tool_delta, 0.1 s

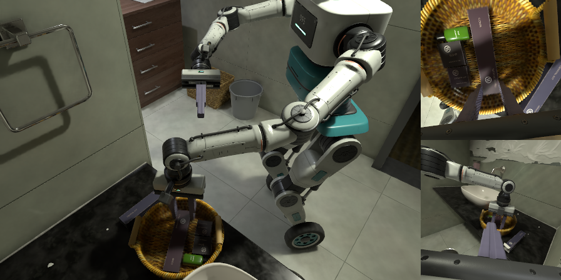R -30 526 723, 1 30 -95, -100 -2 -2, 0. L -80 723 486, 0 100 3, -99 0 13, 41. Camera 746, 0 66 75, 100 0 0

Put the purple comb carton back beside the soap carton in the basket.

R500500500500500500500 L500500498500509500498
